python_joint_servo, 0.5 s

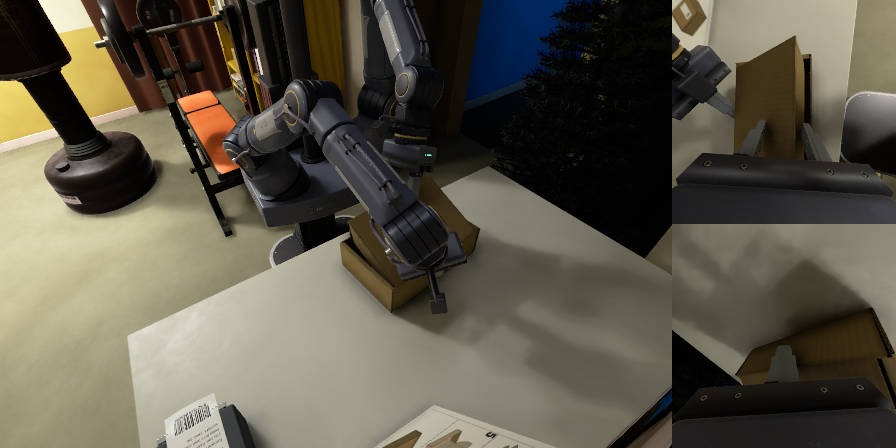R joints -28 66 -42 47 45 89 19, 592 2 64, -21 45 -87, -37 -86 -35, 0. L joints -69 29 -53 107 27 41 94, 451 8 133, 30 -34 -89, -96 -9 -28, 50. Torso joints 361. Base. Camera 905 -318 611, -67 26 -69, 44 89 -9
right.servo_j([-0.490, 1.159, -0.732, 0.821, 0.792, 1.559, 0.329])
right.gripper.move(0.000)
left.servo_j([-1.201, 0.508, -0.930, 1.862, 0.471, 0.711, 1.635])
left.gripper.move(0.050)
torso.move(0.361)
base.move(0.000, 0.000, 0.000)

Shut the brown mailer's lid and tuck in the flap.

right.servo_j([-0.489, 1.160, -0.730, 0.827, 0.792, 1.561, 0.327])
left.servo_j([-1.274, 0.471, -0.917, 2.052, 0.480, 0.403, 1.588])
left.gripper.move(0.070)
